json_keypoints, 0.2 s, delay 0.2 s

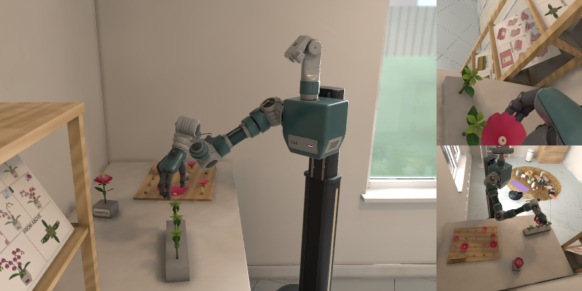R 632 -124 214, 0 0 -100, 97 24 0, 66, tips 15 7 124, 24 88 125, 6 87 125, -10 43 56, -22 42 51. Base. Camera 1376 856 727, -67 -69 -28, -72 69 0
{"arm": {"points": [632.9, -124.8, 334.1, 590.6, -134.6, 214.3, 674.1, -114.2, 214.0], "thumb": [15.1, 6.8, 124.4], "index": [24.0, 88.5, 125.3], "middle": [5.8, 87.1, 125.3], "ring": [-10.1, 43.0, 55.8], "little": [-22.0, 41.7, 50.6]}, "base": [0.0, 0.0, 0.000]}

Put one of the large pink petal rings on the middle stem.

{"arm": {"points": [668.9, -96.1, 344.3, 635.3, -104.2, 224.1, 704.1, -87.0, 224.6], "thumb": [15.5, 14.9, 124.4], "index": [23.4, 84.8, 125.6], "middle": [6.0, 82.5, 124.9], "ring": [-10.2, 43.2, 55.7], "little": [-21.7, 41.7, 50.5]}}
